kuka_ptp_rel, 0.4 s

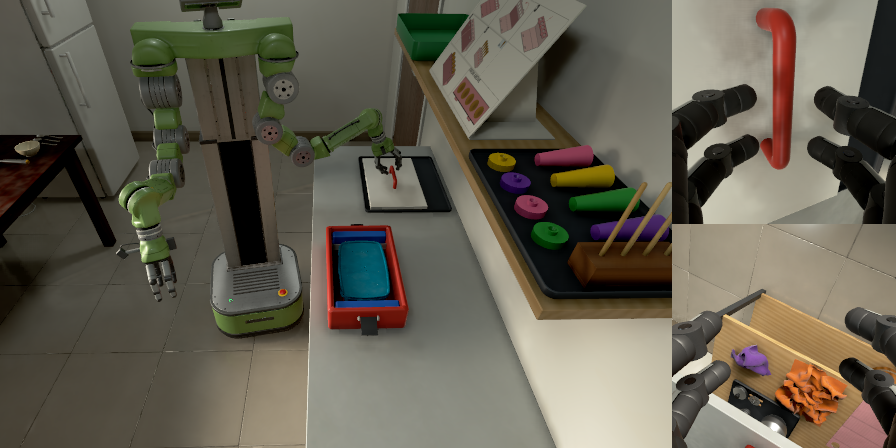R joints 2 12 55 50 145 117 -50, 666 -196 951, 37 7 -93, -91 -17 -38, 76, tips 18 -46 147, 18 46 146, -18 46 146, -18 -46 146. L joints 96 -21 54 84 43 -113 -156, 65 650 872, 7 42 -91, 15 89 42, 35, tips 18 26 146, 18 -25 146, -18 -25 146, -18 24 146. Torso joints 689. Base. Camera 1472 103 1796, -75 16 -64, 20 98 1

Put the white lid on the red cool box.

R: GRIP(76.5)
L: PTP_REL {A1 -0.52, A2 2.45, A3 -3.64, A4 -2.44, A5 -2.81, A6 5.19, A7 -2.52}
L: GRIP(36.4)
L: SET_thumb({thumb_x 0.0, thumb_y 6.0, thumb_z 2.0})
L: SET_index({index_x 0.0, index_y -8.7, index_z 3.0})
L: SET_middle({middle_x 0.0, middle_y -10.5, middle_z 2.8})
L: SET_ring({ring_x 0.0, ring_y 9.5, ring_z 2.8})
